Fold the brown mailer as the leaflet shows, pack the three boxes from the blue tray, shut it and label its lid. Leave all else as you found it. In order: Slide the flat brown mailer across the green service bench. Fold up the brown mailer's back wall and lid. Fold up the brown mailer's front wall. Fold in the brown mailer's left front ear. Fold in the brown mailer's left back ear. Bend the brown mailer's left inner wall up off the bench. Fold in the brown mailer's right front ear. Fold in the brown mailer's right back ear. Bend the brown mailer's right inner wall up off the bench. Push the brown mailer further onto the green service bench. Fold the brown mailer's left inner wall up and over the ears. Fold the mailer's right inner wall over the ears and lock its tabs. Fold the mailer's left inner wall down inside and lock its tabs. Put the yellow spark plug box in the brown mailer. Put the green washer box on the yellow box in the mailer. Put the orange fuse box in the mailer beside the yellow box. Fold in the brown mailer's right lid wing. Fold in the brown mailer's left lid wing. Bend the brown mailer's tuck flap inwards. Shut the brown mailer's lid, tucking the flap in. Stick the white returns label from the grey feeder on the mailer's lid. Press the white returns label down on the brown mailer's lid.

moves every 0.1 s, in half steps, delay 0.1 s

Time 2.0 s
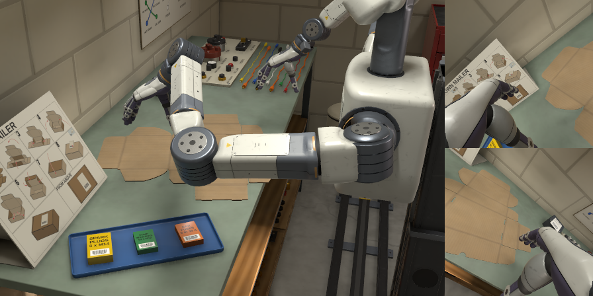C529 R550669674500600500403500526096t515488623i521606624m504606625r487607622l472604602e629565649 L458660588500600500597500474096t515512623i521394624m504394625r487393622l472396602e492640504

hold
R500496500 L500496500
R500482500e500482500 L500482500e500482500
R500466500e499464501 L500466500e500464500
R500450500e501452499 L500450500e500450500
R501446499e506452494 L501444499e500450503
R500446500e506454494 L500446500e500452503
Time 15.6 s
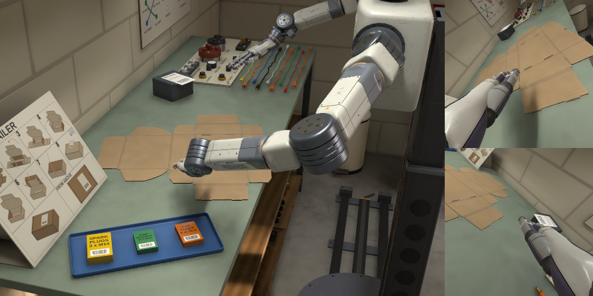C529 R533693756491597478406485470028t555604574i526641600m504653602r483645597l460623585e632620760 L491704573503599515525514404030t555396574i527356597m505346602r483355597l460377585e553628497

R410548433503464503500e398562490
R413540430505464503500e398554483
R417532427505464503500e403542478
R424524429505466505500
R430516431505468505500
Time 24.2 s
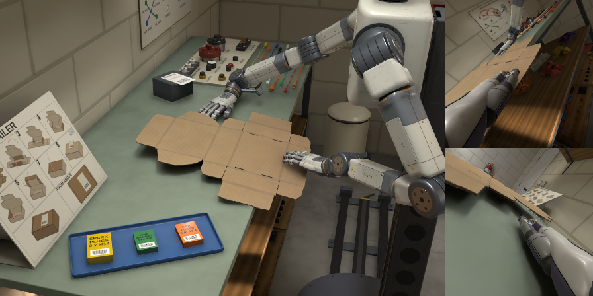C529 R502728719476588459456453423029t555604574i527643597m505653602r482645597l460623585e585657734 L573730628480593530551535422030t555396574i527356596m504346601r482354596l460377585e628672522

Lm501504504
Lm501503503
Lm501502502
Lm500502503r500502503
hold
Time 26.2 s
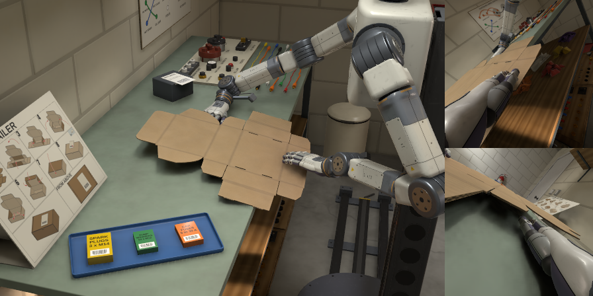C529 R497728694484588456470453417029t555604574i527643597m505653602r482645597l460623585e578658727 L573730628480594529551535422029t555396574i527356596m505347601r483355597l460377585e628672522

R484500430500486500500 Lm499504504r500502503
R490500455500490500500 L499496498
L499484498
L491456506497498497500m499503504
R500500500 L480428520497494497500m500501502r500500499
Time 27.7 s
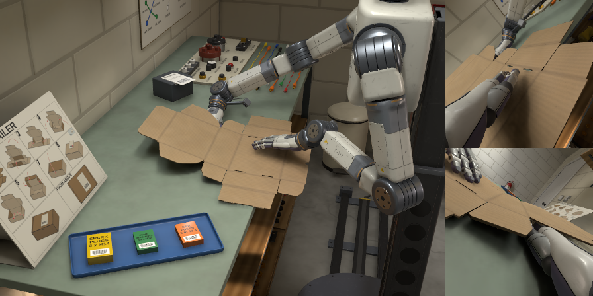C529 R496727684488588455477453415029t555604574i526643597m505653602r482645597l460623585e574659722 L553725645482597516572524435031t555396574i527356596m504344599r482354596l460377585e615688547

R524444479500482500500i501501499 L506534492r500501502
R535446476500482500500t499501500 L506528492r500501502
R549456473500486500500t502501498 L505522495i500502503m501503503
R555468475t503501497 Lm501503503r500504505
R564482477 Li500503504m501504503r500505506
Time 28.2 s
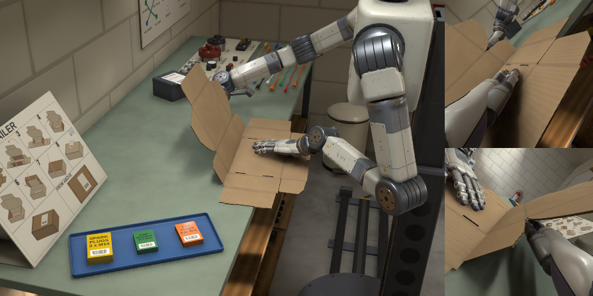C529 R505716678493588454487453412028t551605576i527644596m505653602r482645597l460623585e581655733 L554727645481597517572526435034t555396574i527353592m504342596r482351593l460377585e616688546

R566496476500498500500t504500497 Li500505506r500505507
R563510479502498499500 Lm501504503r500506507
R558520483506498498500t505499498 Li500506507m501507507
R547526490508500500500t509497499 Li500506508m501507508
R537526492510500499500t510497500 Li500506508m500507509r500508509
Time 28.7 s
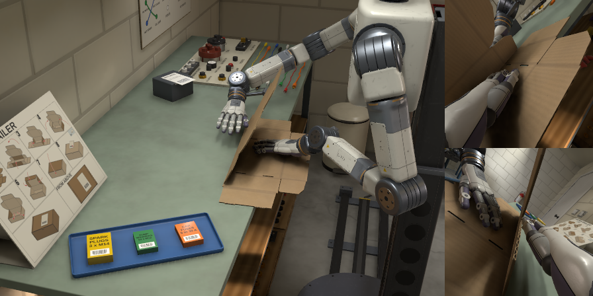C529 R519718674494590456487456411027t551606573i527644596m505653602r482645597l460623585e592654740 L554727645481597517572526435033t555396574i527353593m504343595r482352593l460377585e616688546

R522520496508500500500t510496501e509492510 Li500507509m500507509r500509510
Li500509509m500508509
Li500509509m501508509r500509510
Rt508496502 Lm501508510r500509510
Rt509495502 Lr500509510
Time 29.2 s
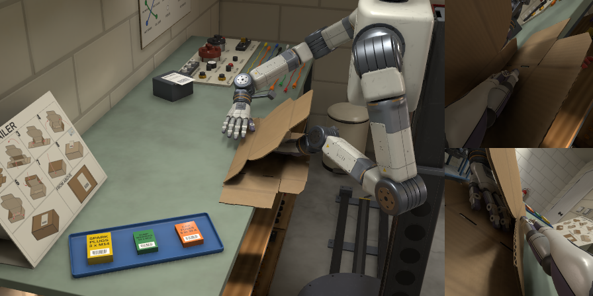C529 R522719673495591459487458410028t553606573i527644596m505653602r482645597l460623585e593653741 L553726645480596517572526435031t555396574i527355595m504344598r482354596l460377585e616688546

Lm501508510r500509510
Rt509495503 Li500508508r500510510
R503508503t510494503 Li500508509m500507508r500509509
Lm500508509
Li500508509r500509509
Rt510494503 Lm500509510
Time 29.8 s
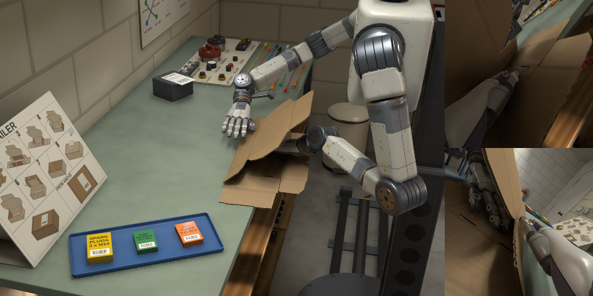C529 R522719673495591459486458410028t554605574i527644596m505653602r482645597l460623585e593653741 L553726645480596518572527435031t555396574i527356596m504345599r482355597l460377585e616688546

hold
Rt511494502 Lm501510510
Rt510493503 Lm501510511
Rt511493503
Rt510494502 Li499508508
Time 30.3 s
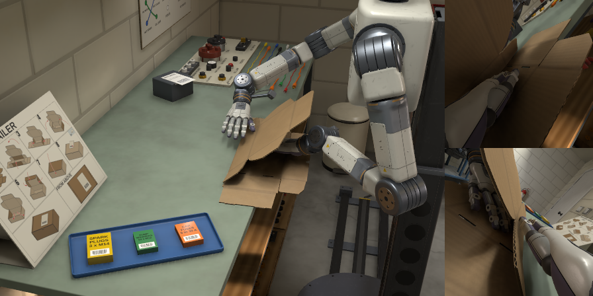C529 R522719673495591459486458410029t555604574i527644596m505653602r482645597l460623585e593653741 L553726645480596518571527435030t555396574i527357597m504345600r482355598l460377585e616688546

Rt509495502 Lm500511511
hold
Rt510495502 Lm500511511
Lm501511511
Li500507507r500508508
Lm501511512
Rt511494502
Lm501512512
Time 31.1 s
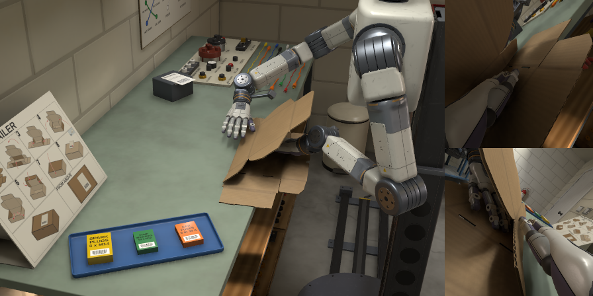C529 R522719673495591459486458410029t555604574i527644596m505653602r482645597l460623585e593653741 L553726645480596518571527435030t555396574i527357597m504346601r482356598l460377585e616688546

hold
R491504506499498502500 Lr500507507
R464490514493498504500
R436482523489498505500 Li500506506
R417486532t505497500
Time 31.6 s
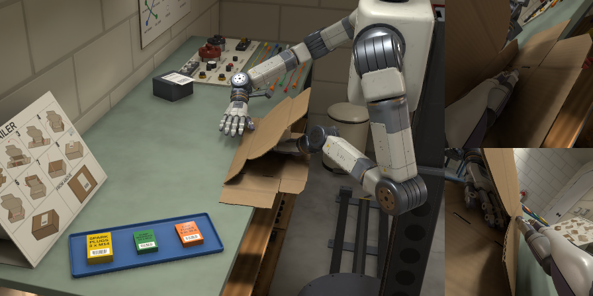C529 R516717675494589455487454412034t564599576i527644596m505653602r482645597l460623585e589654739 L553726645479596518571527436030t555396574i527357597m504346601r482356598l460377585e616688546

R418500540497502503500t504498499 L508516492m501513512
R427518554501506502500t496502499 L508490492
R448524571502508499500t495503499 L514466484493502489500r500506506
R483516591t491505499 L528454466498508494500m500511510
R510506609t493504500 L549460442506516500500i500497497m500508506r500497497
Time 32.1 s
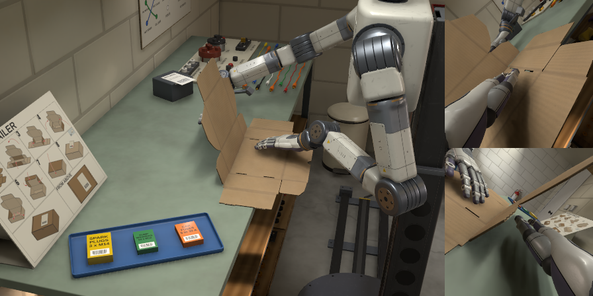C529 R501719690492588453484453413032t560601575i527644596m505653602r482645597l460623585e577654730 L556720642483597517571524434021t555396574i527363603m505358612r482362604l460377585e617687543

R525504620 L565484417512522507500i500495495m499495496r500494494
R527500619 L577508399516524512500i500495494m499491492r500494494
R532496614 L580522394518526512500i500497497m499490491
R541492595502502499500 L576522402518526512500m500493493
R554486562506502498500 L566518419515524511500
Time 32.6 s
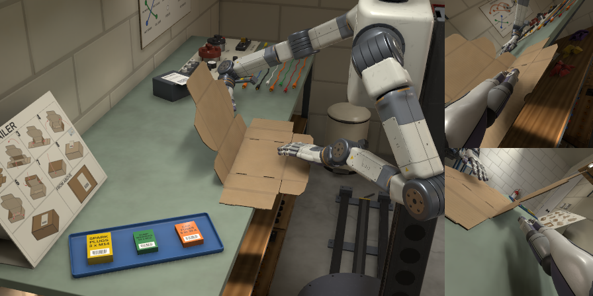C529 R508719718491588454484453413029t556604575i527644596m505653602r482645597l460623585e577651732 L573721620479592532554538425028t555396574i527357597m504349604r482355598l460377585e625665512

R561478529 L557514433512520507500
R566472514506500498500 L552514439510518508500
R578466513508502498500 L557518427511520510500
R594458511510504497500 L566522412513522511500
R601448498510506497500 L554516430510516508500
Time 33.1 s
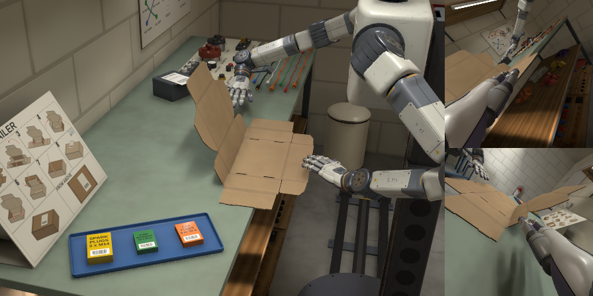C529 R526711723492592461482460410029t556604575i527644596m505653602r482645597l460623585e602643750 L587724602479586546537551422029t555396574i527357597m504347602r482355598l460377585e639647505

R598438480510510497500 L528508464
R577432453512518497500
R552428429512524497500
R529446437508518498500
hold
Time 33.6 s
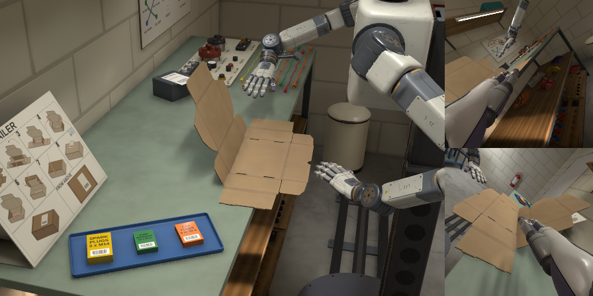C529 R543696713489595471468469410029t556604575i527644596m505653602r482645597l460623585e626626759 L591725598479585548534553422029t555396574i527357597m504347602r482355598l460377585e642643505

R502494493
hold
R498502501
hold
hold
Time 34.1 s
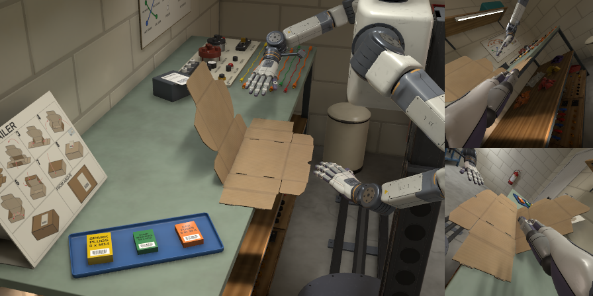C529 R544695712489595471468469410029t556604575i527644596m505653602r482645597l460623585e627626759 L591725598479585548534553422029t555396574i527357597m504347602r482355598l460377585e642643505

hold
R498502501
hold
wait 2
Rt502499500i499499502
Rt515486508i498492509m500496504r500499501
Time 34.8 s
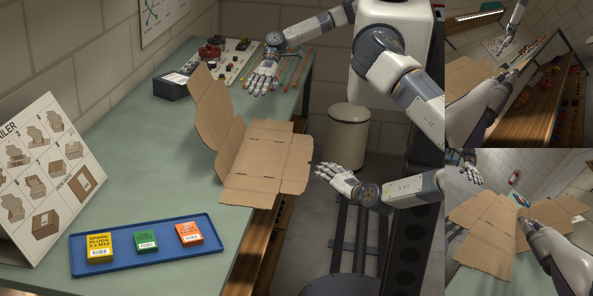C529 R543695712489595471468469410030t556604575i527644596m505653602r482645597l460623585e627626759 L591725598479585548534553422029t555396574i527357597m504347602r482355598l460377585e642643505

Rt522459526i496479519m500483514r502491509l502498503
Rt507430541i495471522m499469518r503483515l505493508
Rt467411543i496473518m499468516r504476517l509486514
Rt442421525m500470509r503473515l510485513
Rt454453508i499490504r502480509
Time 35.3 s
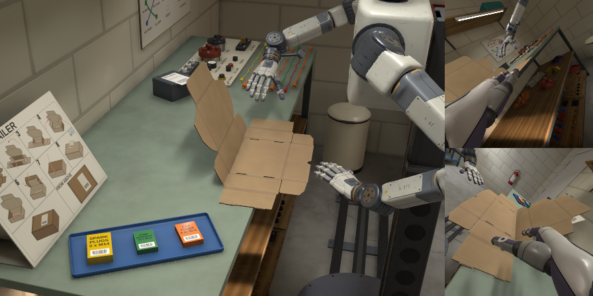C529 R543695712489595471468469410078t556523622i522613621m504620622r486624614l467613596e627626759 L591725598479585548534553422029t555396574i527357597m504347602r482355598l460377585e642643505

Rt477476498m500491502r501488505l503494504
Rt492491498r501495502
R499500490t493510500i500492500m500490500r501488501l501493504
R495498466t494511501i500490500m500488500r500487500l501492505
R492496444502502499500t496514500i500490500m500488500r500489500
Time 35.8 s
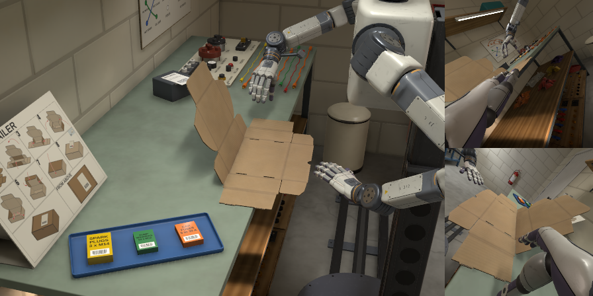C529 R543695711489595471468469410089t517495625i521598626m504601625r488601622l471601604e626626759 L591725598479585548534553422029t555396574i527357597m504347602r482355598l460377585e642644505

R489494433t499511499i500490499m500488500r500489500l501493503
R489492433t500511500i500489500m500488500r500488500l501488503
R489494433t500514500i500488500m500488500r500489500l500488502
R489494435500502500500t500514500i500487500m500488500r500488500l500489500
R489494433t500511500i500488500m500488500r500488500
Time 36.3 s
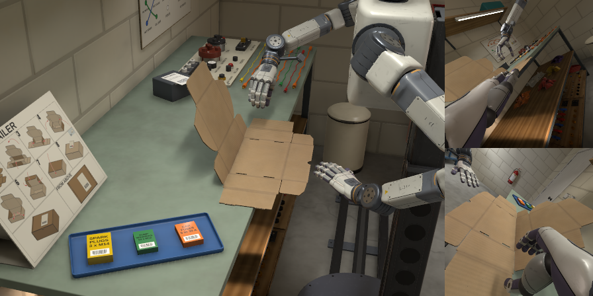C529 R541694695489595472467470410052t515514624i521581625m504582625r488583622l473582611e621629758 L591725598479585548534553422029t555396574i527357597m504347602r482355598l460377585e642644505

R489494433502502499500t500509500i500488500m500488500r500488500l500493499
R488494431t500508500i500488500m500488500r500488500l499489500
R489494433t500509500i500489500m500488500r500488500l500488500
R489494433t500509500i500494500m500495500r500494500l500489500e456510491
R489494435500502500500t500503500i500496500m500495500r500494500l500495500
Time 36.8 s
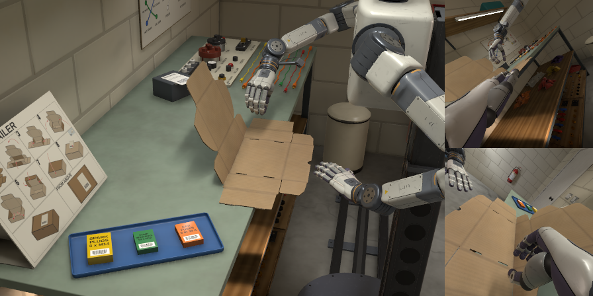C529 R538693678490596473466471411019t515529624i521562626m504563625r488564622l472567609e612633757 L591725598479585548534553422029t555396574i527357597m504347602r482355598l460377585e642644505

R489494435502502499500t500503500l500496500
R489494435t500502499i500497499
R489494433t500502500i501500500
R489494433 L501510502504502501500
R487494433502502499500 L500534506512502505500e514532531
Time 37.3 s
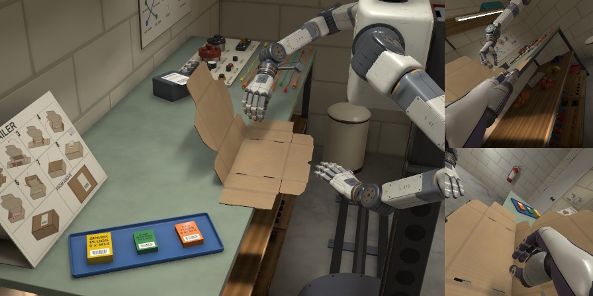C529 R535691661490596474465472411011t515533624i521559625m504560625r488560622l472562609e600636753 L591725598479585549534553422029t555396574i527357597m504347602r482355598l460377585e642644505

R489496433 L499554511516500506500e520552551
R489500433 L499564513516500506500
R491512442502500499500 L497564513514500507500
R493534458506500498500 L495564514512500505500
R495552474507500496500 L488554518509498504500
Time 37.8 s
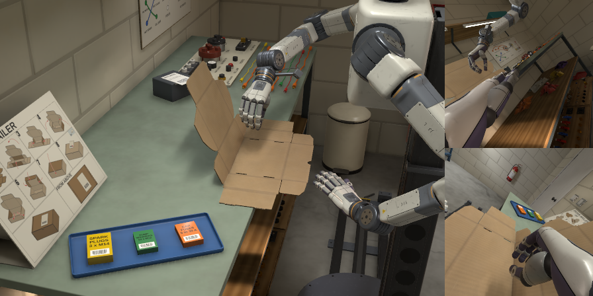C529 R532692646490597476464474410011t515534624i522560626m504560625r488560622l472562609e589642746 L590738601475577559530564429029t555396574i527357597m504347602r482355598l460377585e644658518

R497564490507502496500 L472532528507494502500
R499566496506502498500e493524483 L460514537502490501500
R500560500506500498500 L453502541500488500500
R500552500 L460498535500490500500
R500542500 L476496521500494500500
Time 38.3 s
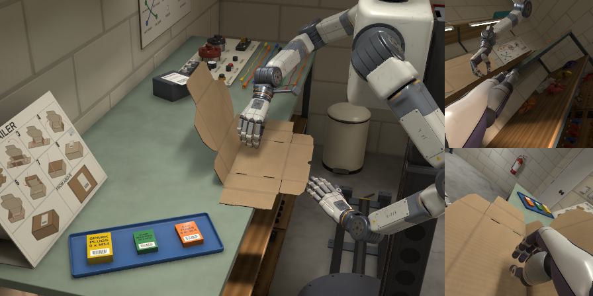C529 R532707644493598482463480409011t515534624i522560626m504560625r488560622l472562609e586648741 L582744609470574560534567434029t555396574i527357597m504347602r482355598l460377585e642666526

R502532499
R502522499
R502522499 L500490500
R500522500 L498466499
L494442500
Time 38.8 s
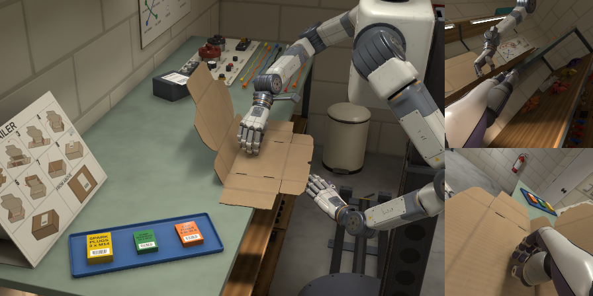C529 R532711644492598482463480409009t515536624i522560626m504560625r488560622l472562609e587649740 L580742611468574559535567434029t555396574i527357597m504347602r482355598l460377585e642665525

Rt500497501 L490430501
Rt500496502 L482428503498500499500
L471426501493500496500m500498498
Rt500495502 L461426502485500491500m500497496
Rt501493502 L452432500479502489500m500497497r500496496
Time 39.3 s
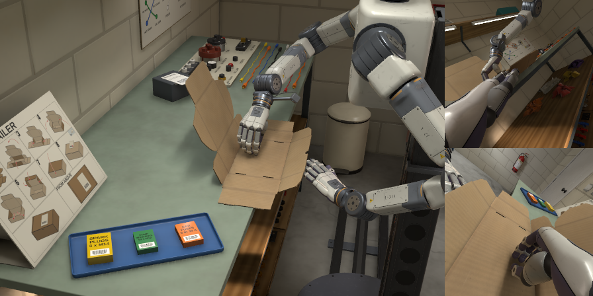C529 R531711644492598482463481409007t514538623i522560626m504560625r488560622l472562609e587649740 L577726610471578556537563432029t555396574i527357597m504348603r483360603l460379587e638658513

Rt502491503 L445434502472502487500r500495495l500498497
R504520499t503489503 L438438502467500484500m500500501r499495494l500497497
Rt505488503 L437450498462498481500m500501501e292488441
Rt505487503 L441474495462498481500r497495494l499498498e328494477
Rt506486504 L446492498467500484500r495494493
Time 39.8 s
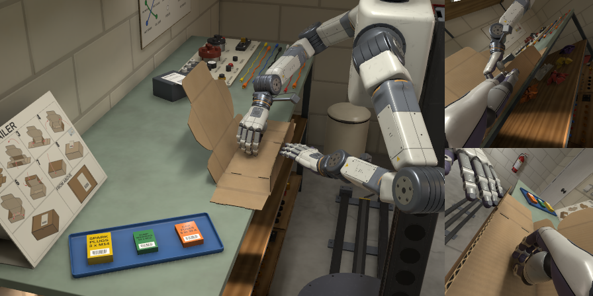C529 R531712644492598482463480409006t512539623i522560626m504560625r488560622l472562609e587649740 L565713610483593533544537418029t555396574i527357597m504347603r486357599l461376584e596655496

Rt506486504 L449500501471500485500m500501500l500501500
Rt507485504 L457502503478500487500m500501500r494497496l500501501
Rt508484504 L471502501m500497496r494500499
Rt508483504 L485502500495500497500m499495494
Rt508483503 Lm498494493r496501501
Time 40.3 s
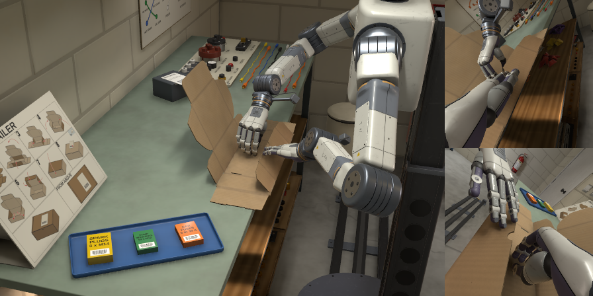C529 R531711644492598482463480409007t513538624i522560626m504560625r488560622l472562609e587649740 L556712609492598516546518413027t555396574i527357597m506351608r482352593l460377585e582656499

Rt508482503 L494504500m498495493r496500500
Rt509481503 Lm498496494r496501501
Lm499497494r497502502
Rt509481504 Lm499497494r497503503
Rt510480504 Lm499497494
Lm500499498
Rt510479503 Lm501500500
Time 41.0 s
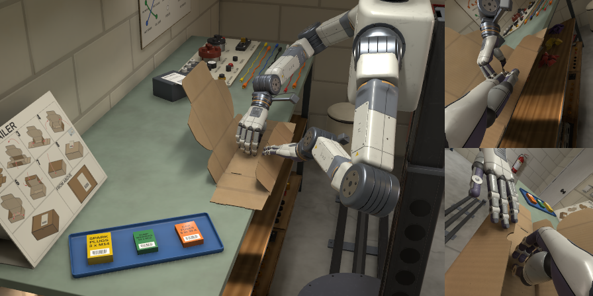C529 R530711643491598482463480409008t514536624i522560626m504560625r488560622l472562609e586649740 L556712609491598516545519413029t555396574i527357597m504348604r482352594l460377585e582656499

Lm501502502r497502503
Rt510478503 Lm500498497r497503503
Lr497504505
Lm500496494r497505506
Rt509478503 Lm500496494r497504505
Lm500496494r497505506
L498506499m500497496r498505506
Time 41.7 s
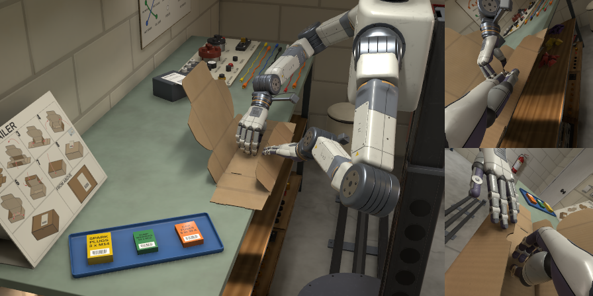C529 R530711643491598482463480409011t516534624i522560626m504560625r488560622l472562609e586649740 L556712609491598517545519413028t555396574i527357597m505349605r482354596l460377585e582656499

L508508490511500503500m500499499
L524512479528506513500r498506506e545458466
Rt507479503 L537516474540510518500r498505505e577456463
L544524480538510517500m500499498e619486487
Rt506480503 L545536482532506512500m500499498r499501501
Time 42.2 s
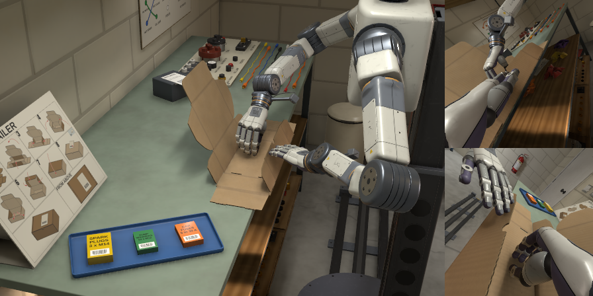C529 R530711643492598482463480409012t517533624i522560626m504560625r488560622l472562609e586649740 L562714607482590539537543418029t555396574i527357597m505348604r481359602l460377585e596650493

L542546481528502511500
Rt505481502 L534548464525500510500m500499499
R512524505501500498500 L523546438521500509500m500499499r500500499e636506562
R509524504 L507532416514504507500r501497496e574488528
Rt504482503 L490510406507508502500m500497496r502496496
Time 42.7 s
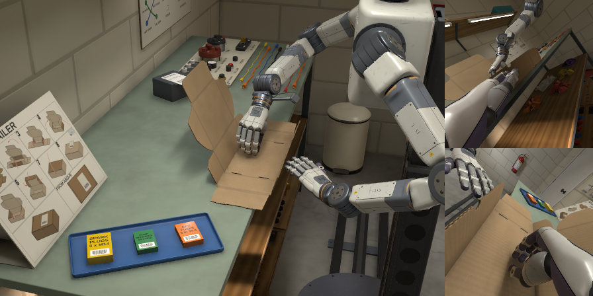C529 R531711644492598482463480409012t517533624i522560626m504560625r488560622l472562609e586649740 L569723596476579557531562428028t555396574i527357597m505349605r481359601l460377585e633653505

Rt503483503 L475488405500510500500m500499498
L467476407495512497500
L463466413493514498500m500499499
Rt502485503 L458458418493516498500m500499499
L456452420493516498500
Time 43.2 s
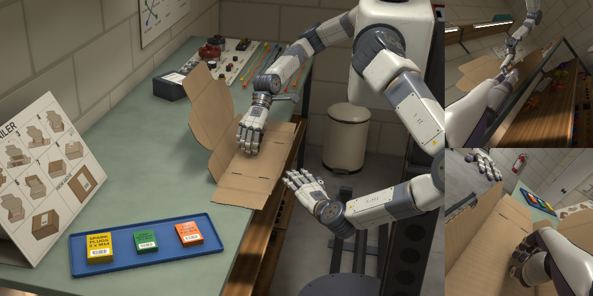C529 R531711643492598482463480409012t517533624i522560626m504560625r488560622l472562609e586649740 L562717573482580557523560423028t555396574i527357597m505349606r482355598l460377585e624640493

L457452422495516497500m500498498e460444465
Rt501485503 L463462437496512499500m500499498e477466481
Rt501486502 L479482468
hold
Rt501486502 L498500501m499500500
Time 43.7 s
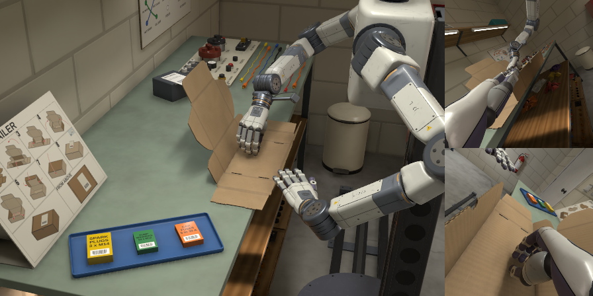C529 R531711643492598482463481409011t516533624i522560626m504560625r488560622l472562609e586649740 L556709561488582556517558420027t555396574i527357597m505351608r482355598l460377585e618632489

Rt500486502 Lm500496494
Lt501500500
Lt511507504i499504505m500497496
Rt500487503 Lt523532520i497513513m500510507r501505505l501501502
Lt514562538i495527522m500524515r502514513l503506507
Lt480586546i496527520m500537517r504527519l507512512
Lt442587531m500532510r504524515l509514513
